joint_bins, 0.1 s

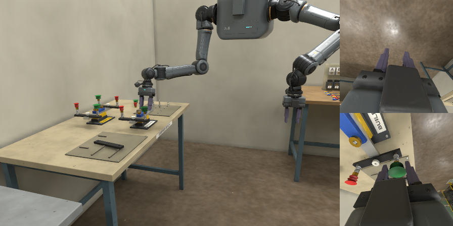R joints 11 -4 34 86 -5 -81 143, 492 -420 148, 26 4 -96, -13 99 0, 48. L joints 38 69 -80 108 -54 -27 135, 301 371 137, 0 0 -100, 30 -96 0, 41. Torso joints 704. Base. Camera 1645 549 544, -79 -54 -28, -56 83 -3

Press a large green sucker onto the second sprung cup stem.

128 128 128 127 128 129 128 98 128 128 128 128 128 128 128 112 128 128 128 128
